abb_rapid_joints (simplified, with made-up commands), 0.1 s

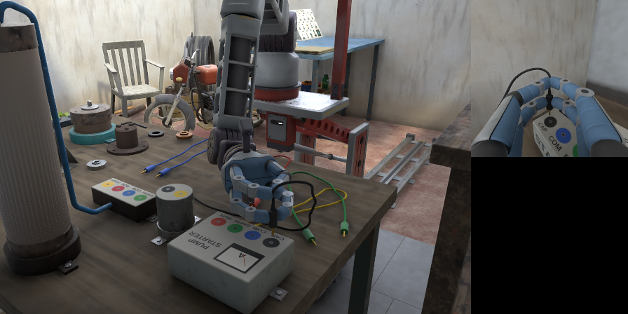R joints -24 63 92 150 70 -78, 974 433 119, 62 78 3, 78 -62 0, 0, tips 18 -3 147, 18 6 147, -18 10 145, -18 -11 145. Torso joints 421. Camera 1405 702 395, -73 -57 -38, -61 80 -1
MoveAbsJ [-23.5,63.2,91.9,149.8,69.7,-77.8], v10, fine, tool0;
g_MoveTo 0.0;
Set_thumb [18.1,-3.3,146.7];
Set_index [18.4,6.2,147.2];
Set_middle [-18.4,9.8,145.2];
Set_ring [-18.4,-10.7,145.3];
Set_torso [421.3];

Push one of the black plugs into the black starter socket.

MoveAbsJ [-23.4,64.3,91.5,149.7,70.3,-78.1], v60, fine, tool0;
g_MoveTo 0.5;
Set_thumb [18.4,30.6,121.5];
Set_index [18.4,-40.9,107.6];
Set_middle [-18.4,-32.9,112.9];
Set_ring [-18.4,32.6,112.9];
